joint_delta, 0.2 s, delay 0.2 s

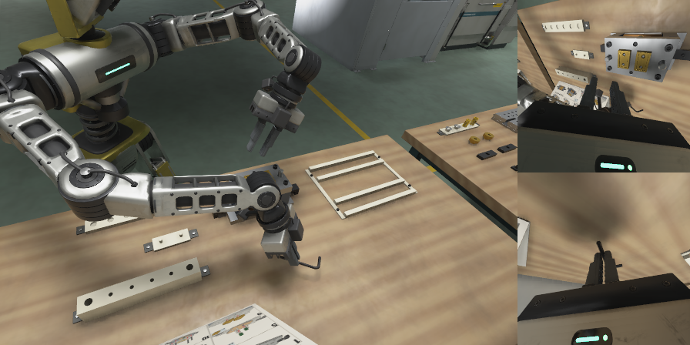R joints 80 15 -86 54 -116 63 32, 672 -110 56, 47 3 -88, -18 98 -7, 6. L joints 108 19 -106 66 138 -79 -13, 499 18 218, -21 -45 -87, 77 47 -43, 24. Torso joints 412. Base. Camera 696 -438 627, -27 66 -70, 89 45 8

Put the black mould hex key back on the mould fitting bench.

R471462498430462453599494 L500500500501500500500500 B500500500
